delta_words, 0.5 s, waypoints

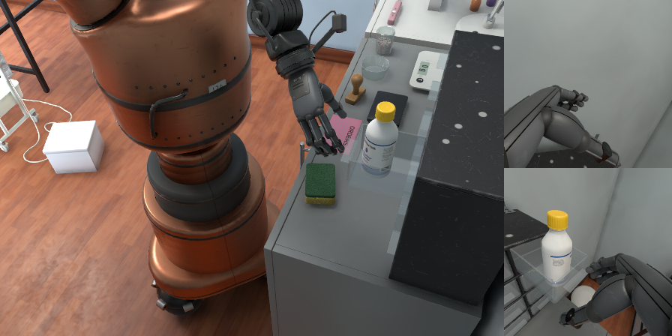R 102 556 573, 58 81 -12, -21 0 -98, 69, tips 13 -2 105, 17 80 105, 3 80 105, -11 80 102. L 317 286 788, -42 13 -90, -87 21 44, 81, tips 13 10 103, 18 -89 104, 3 -89 105, -11 -90 102. Camera 839, -6 74 67, 100 8 0

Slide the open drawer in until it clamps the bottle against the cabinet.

R right 12 near 5 tipaway 0 open 1t500499500i501500500m500501500r500500500 L right 0
